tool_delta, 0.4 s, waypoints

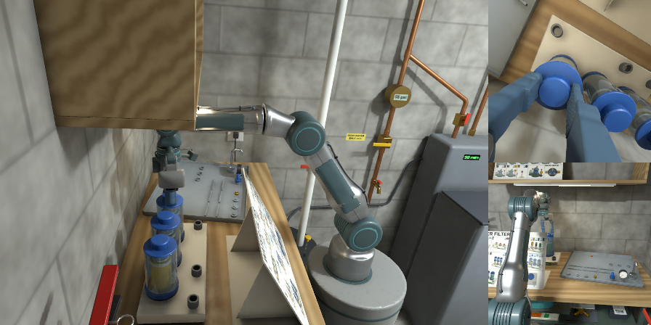R -181 530 842, 1 100 0, 27 0 -96, 41. Base. Camera 720, 3 42 91, 100 -7 0

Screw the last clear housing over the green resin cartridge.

R490498500500499554512 B500500500
